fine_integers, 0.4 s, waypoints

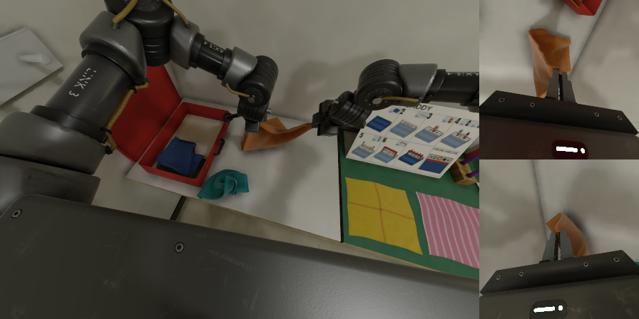R 616 -203 1039, 55 6 -83, -83 -9 -55, 6. L 585 39 1039, 56 2 -83, 83 6 56, 4. Base. Head 10 58. Camera 119 11 1503, 52 9 -85, 17 -98 0
61552,-20303,103865,-19775,17689,-5332,630,58542,3899,103947,18218,19429,5717,409,0,0,0,1748,10133

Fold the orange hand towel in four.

64796,-15668,103865,-20384,16777,-5108,763,60801,8359,103947,18126,19487,5775,228,-2077,68,-700,1801,10027
